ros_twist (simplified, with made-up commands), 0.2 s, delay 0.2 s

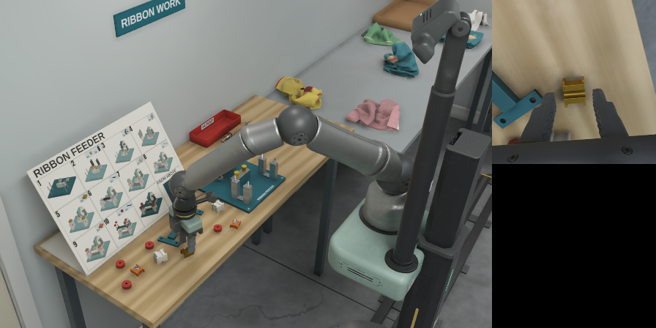R 489 398 38, 0 0 -100, -95 31 0, 39. Base. Camera -328 1265 1174, 47 -67 -58, -81 -58 1

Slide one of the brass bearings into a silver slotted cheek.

twist: {linear: {x: -0.001, y: 0.000, z: -0.057}, angular: {x: -0.02, y: 0.03, z: 0.00}}
gripper: {position: 0.031}
cmd_vel: {linear: {x: 0.000, y: 0.000}, angular: {z: 0.00}}
